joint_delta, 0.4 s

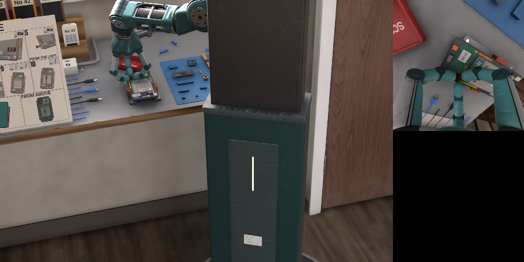R joints -79 25 62 -32 -66 -123, 221 452 27, -3 -5 -100, -88 -48 5, 15, tips 0 -15 136, 14 8 137, -14 8 137. Torso joints 821. Base. Camera -1395 -237 979, 80 24 -55, 26 -96 -5

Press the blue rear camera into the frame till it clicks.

R480576384426328816499t500501500i499500500m500500500 B500500500
